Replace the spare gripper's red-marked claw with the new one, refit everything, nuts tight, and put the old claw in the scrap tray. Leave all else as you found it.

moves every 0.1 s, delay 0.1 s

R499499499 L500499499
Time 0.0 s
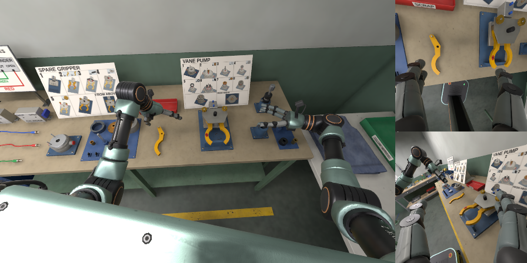C557 R570641360407516533537532587126t500425646i512574647m488574647e593615269 L463655365525594525597475497126t500575645i512426647m488426647e434629277 E510557

B500501497
B500505490
L499499499 B501510479
R499498498 B501516467
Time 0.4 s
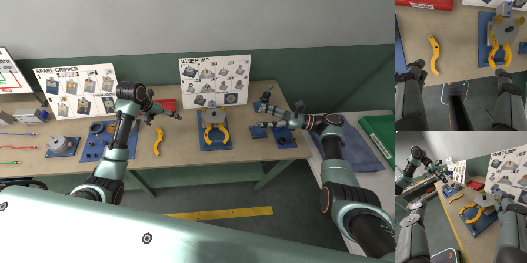C557 R569642361407515533537532587126t500425646i512574647m488574647e592615269 L463655365524594525597476497126t500575645i512426647m488426647e433629278 E510557

B502521457
B502526448
B503530439
B503533432
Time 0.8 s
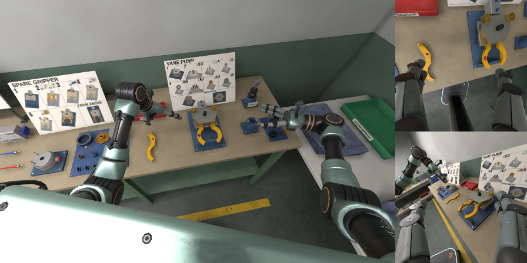C557 R569641360407516533537532587126t500425646i512574647m488574647e593615269 L463655365524594525597476497126t500575645i512426647m488426647e433629278 E510557

B504535426
B504538421
B504539418
B505540415
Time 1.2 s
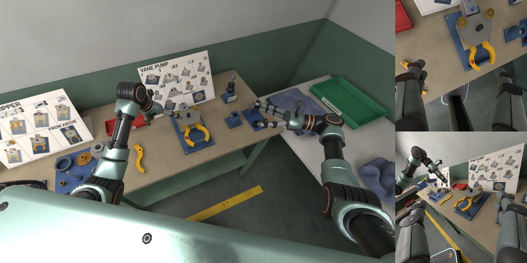C557 R569641361407515533537532587126t500425646i512574647m488574647e594615272 L463655365524594525597476497126t500575645i512426647m488426647e434629275 E510557

B505540416
B505539418
B504538421
B504536426
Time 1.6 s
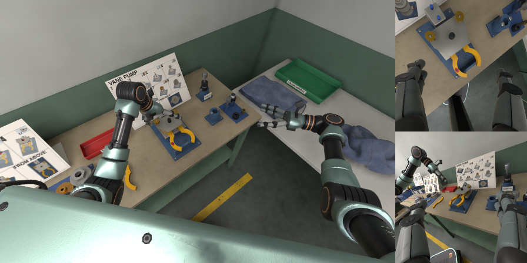C557 R570641361407516533537532587126t500425646i512574647m488574647e594615271 L463655365525594525597475497126t500575645i512426647m488426647e434629276 E510557

B503534430
B503530436
B502525446
B502522455
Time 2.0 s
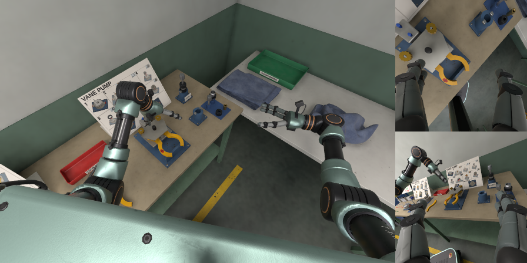C557 R570641360407516533537532587126t500425646i512574647m488574647e594615271 L463655365525594525597475497126t500575645i512426647m488426647e435629276 E510557

B501516466
B501511475
B501506487
hold
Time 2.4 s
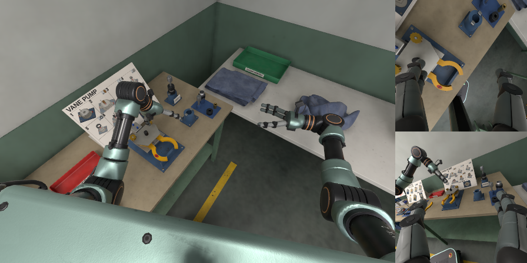C557 R570641360407516533537532587126t500425646i512574647m488574647e594615269 L463655365525594525597475497126t500575645i512426647m488426647e434629277 E510557

hold
hold
hold
hold
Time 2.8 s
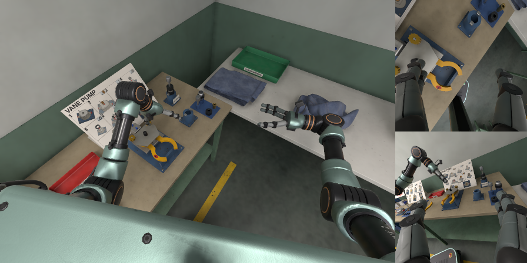C557 R569641360407515533537532587126t500425646i512574647m488574647e593615269 L463655365524594525597475497126t500575645i512426647m488426647e433629277 E510557

hold
E509499
E532494
E566488
E596483
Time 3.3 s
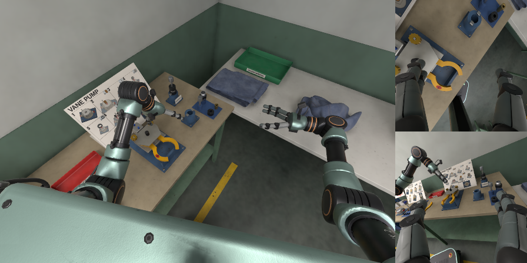C557 R574641358408516536540532586126t500425646i512574647m488574647e595616266 L468655366525594524597475494126t500575645i512426647m488426647e435629280 E512556

E612480
E607482
E582486
hold
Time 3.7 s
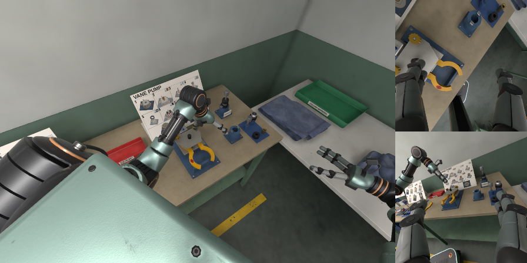C552 R622643312434516574574532559126t500425646i512574647m488574647e599617220 L531656367533594510584475451126t500575645i512426647m488426647e463630304 E539552

hold
hold
hold
hold
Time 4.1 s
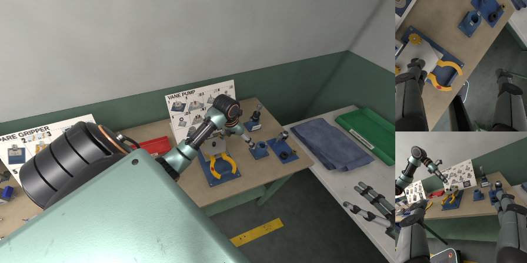C551 R630643297444516581580532550126t500425646i512574647m488574647e597617208 L546657362534594506577475441126t500575645i512426647m488426647e472631308 E546551

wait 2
L494499500502503501500
L487499501505506502500
L475499502510512505500
L465499503515517508500
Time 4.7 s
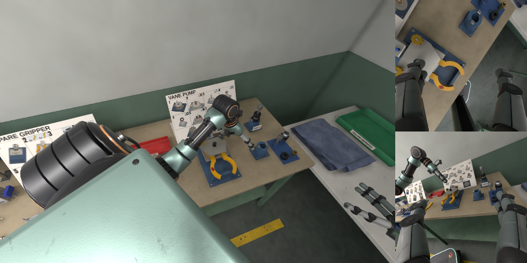C551 R630643297444516581580532550126t500425646i512574647m488574647e596617208 L543657362533594509574480436126t500575645i512426647m488426647e467631308 E546551

L459499504517521510500
L457501504517522511500
L461505504515520511500
L468509503513516510500
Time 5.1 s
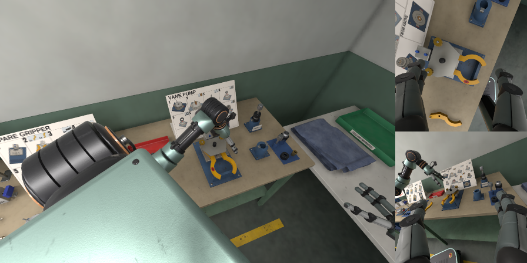C551 R630643297443515581580532550126t500425646i512574647m488574647e597617208 L529657364525595521556504417126t500575645i512426647m488426647e456631306 E546551

L478509502509511507500
L486506501505507505500
L494502500502503502500
hold
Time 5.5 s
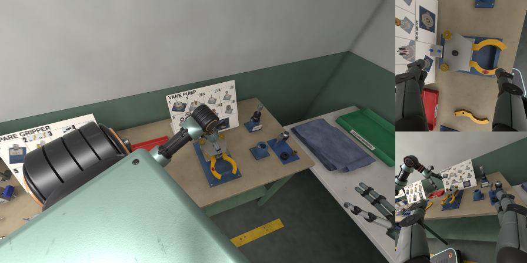C551 R631643297444516581580532550126t500425646i512574647m488574647e597617208 L519660366519593530539521410126t500575645i512426647m488426647e446631304 E546551

L499500499
L499500499500500500500
hold
hold
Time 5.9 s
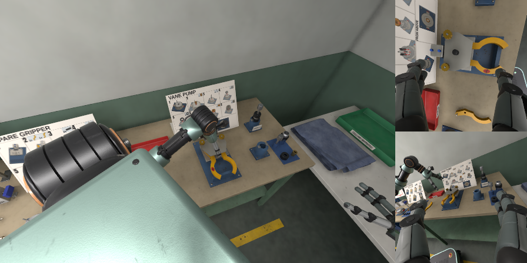C551 R630643297444516581580532550126t500425646i512574647m488574647e597617208 L518661366519593530538521410126t500575645i512426647m488426647e446631304 E546551

hold
hold
hold
L499498499
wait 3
L500499501501506502500t500492500i500509500m500509500
L501499503501513505500t500488500i500512500m500512500
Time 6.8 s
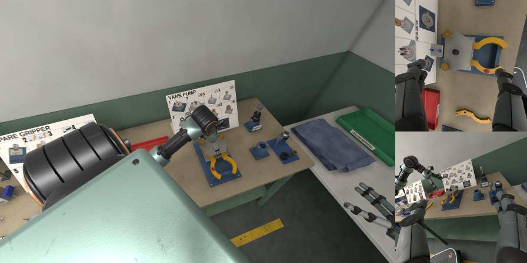C551 R630643297444516581580532550126t500425646i512574647m488574647e597617208 L518660366519593530537522410126t500575645i512426647m488426647e446631304 E546551

L503499507502524509500t500489500i500511500m500511500
L506499510503533512500t500491499i500511499m500511499
L508498513504541514500t500493500i500511500m500511500
L508498513503544514500t500494500i500511500m500511500
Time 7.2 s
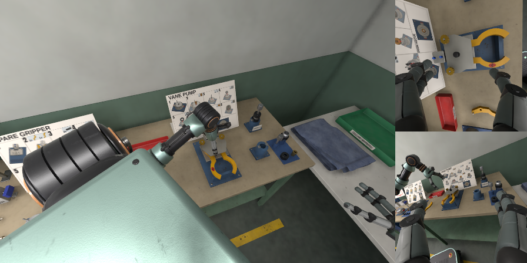C551 R631643297444516581580532550126t500425646i512574647m488574647e597617208 L520660369517595527498527404102t500561646i512442647m488442647e452630308 E546551

L507499513503545514500t500494500i500512500m500512500
L507499513503546513500t500493500i500512500m500512500
L507499513502545512500t500492500i500512500m500512500
L507498513501545512500t500492500i500512500m500512500
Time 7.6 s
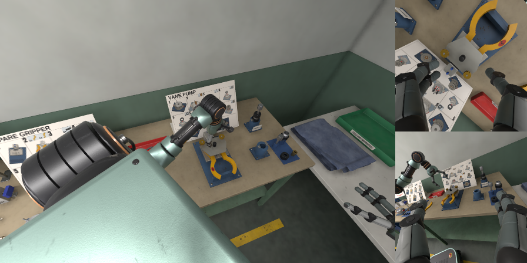C551 R630643297444516581580532550126t500425646i512574647m488574647e597617208 L523661374514597521442525422084t500555646i512454647m488454647e458629312 E546551

L507498513501546511500t500491500i500512500m500512500
L508499513501546510500t500491500i500512500m500512500
L508499513501546509500t500491500i500505500m500505500
L507499513500546509500t500490500i500505500m500505500
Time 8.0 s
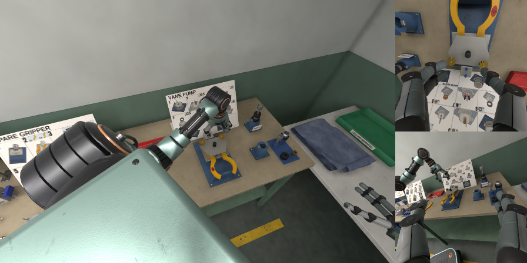C551 R630643297444516581580532550126t500425646i512574647m488574647e597617208 L526660380510598514404513475060t500545646i512467647m488467647e466626318 E546551

L507499514500547508500t500488500
L507501513499547507500t500497499i500504499m500504499
L508508513499547507500t500486497i500513497m500513497
L508518513498548506500t500498500i500501500m500501500
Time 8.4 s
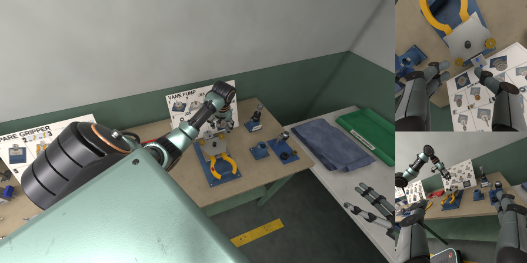C551 R630643297444516581580532550126t500425646i512574647m488574647e597617208 L530661386506599508408502539044t500533646i512472647m488472647e474622323 E546551

L507528513498546505500t500487498i500507499m500507499
L507536513498544504500t500501501i500494501m500494501
L506538510498537503500i500495501m500495501
L504536507498529502500
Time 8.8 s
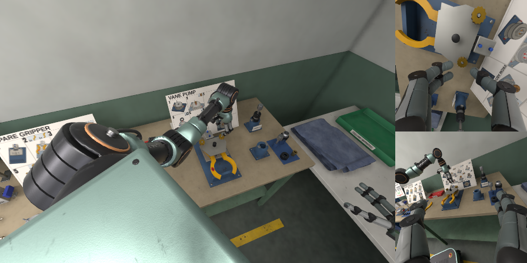C551 R630643297444516581580532550126t500425646i512574647m488574647e596617208 L533672391502600502451499587029t500524644i512478646m488478646e483617327 E546551

L502528504499518501500
L500522501500510500500
L499514500
L499509499
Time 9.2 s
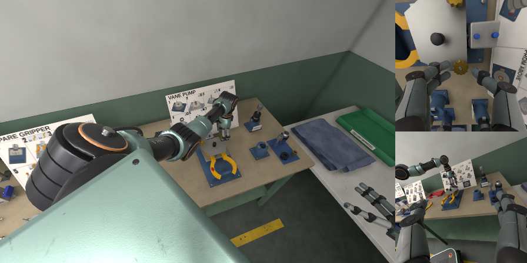C551 R630643296444516581580532550126t500425646i512574647m488574647e596617208 L534686393500600499480501598039t500528645i512472647m488472647e489612329 E546551

hold
L499500499
hold
hold
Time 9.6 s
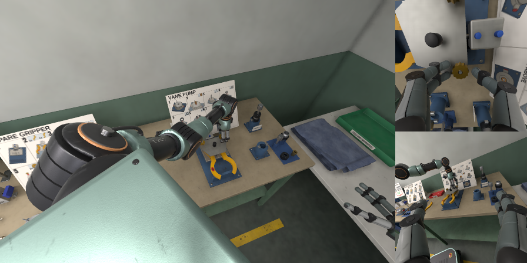C551 R630643296444516581580532550126t500425646i512574647m488574647e596617208 L534688394500600499480501598039t500528645i512472647m488472647e489612330 E546551

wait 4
L498498498
hold
hold
L499499499
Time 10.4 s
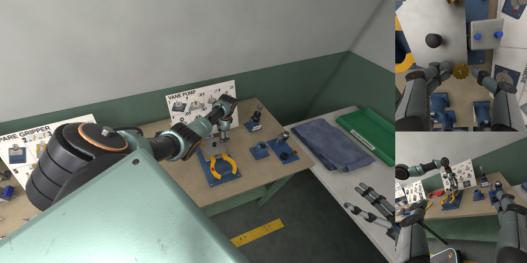C551 R630643296444516581580532550126t500425646i512574647m488574647e596617208 L534688393500600500480500598039t500528645i512472647m488472647e489613329 E546551

Lt500496500i500504500m500504500
Lt500489500i500512500m500512500
L499499499t500492498i500507498m500507498
Lt500499500i500502500m500502500
L499499499t500498499i500502499m500502499
Lt500484495i500513497m500513497
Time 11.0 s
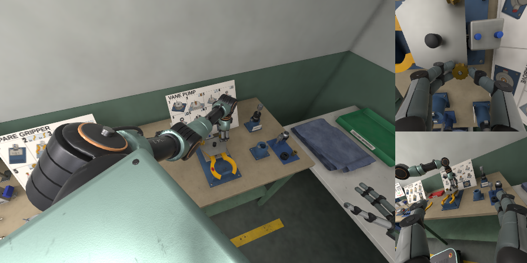C551 R630643296444516581580532550126t500425646i512574647m488574647e596617208 L534688393500600499480501598026t500522645i512479646m488479646e489612330 E546551

Lt500471487i500523491m500524491
Lt500466481i500527488m500528487
Lm500527488
Lt500472486i500522491m500523490
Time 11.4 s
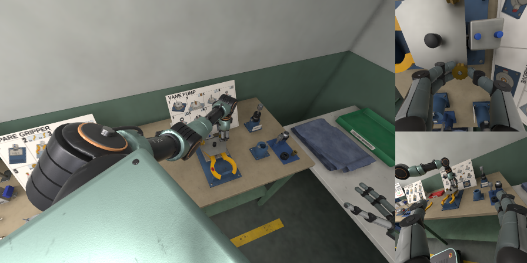C551 R630643296444516581580532550126t500425646i512574647m488574647e596617208 L534688393500600499480501598019t500519644i512483646m488481646e489612329 E546551

L499498498501496500500t500478490i500517493m500519493
L499498498501476500500
L499498498500454500500
L499498498500442500500
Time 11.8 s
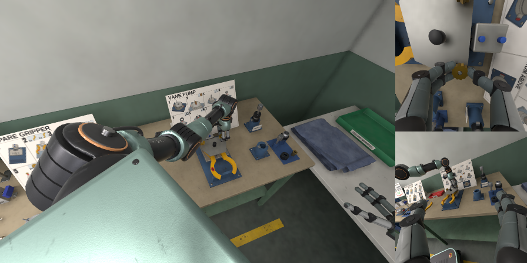C551 R630643296444516581580532550126t500425646i512574647m488574647e596617208 L534688393500600500449500586020t500519644i512482646m488481646e489613329 E546551

L499498498500441500500t500474487i500520492m500522491
L499498498500441500500t500471485i500522491m500524490
L499498498500442500500t500468483i500525489m500526488
L499498499500442500500t500469483
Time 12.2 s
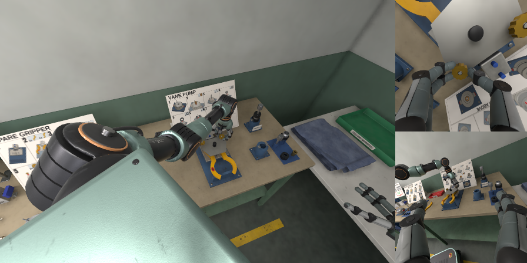C551 R630643296444516581580532550126t500425646i512574647m488574647e597617208 L534688393500600500402500520019t500519644i512482646m488481646e489613329 E546551

L499498499500442500500t500470484i500524490m500525489
L499498499501442500500t500475488i500519492m500521492
L499498499501442500500t500473486i500521491m500523490
L499498499500441500500t500470484i500524490m500526489
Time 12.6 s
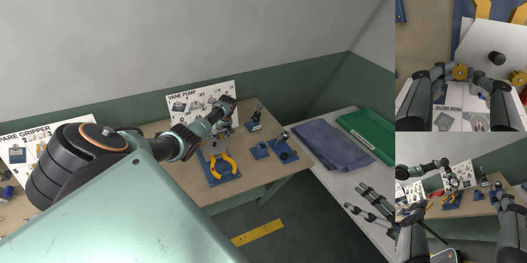C551 R630643297444516581580532550126t500425646i512574647m488574647e596617208 L534688393500600500414500449020t500519644i512482646m488481646e489613329 E546551

L499498499500442500500
L499498500500440500500
L499498500500440500500
L499498499500440500500
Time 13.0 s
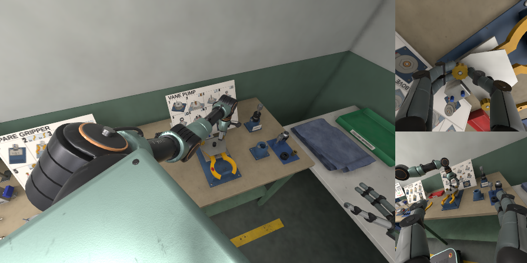C551 R630643297444516581580532550126t500425646i512574647m488574647e596617208 L534688393500600500480500402019t500519644i512483646m488482646e489613329 E546551

L498498499500441500500
L498498500500438500500
L498498500500439500500i500523490m500524490
L498498499500439500500
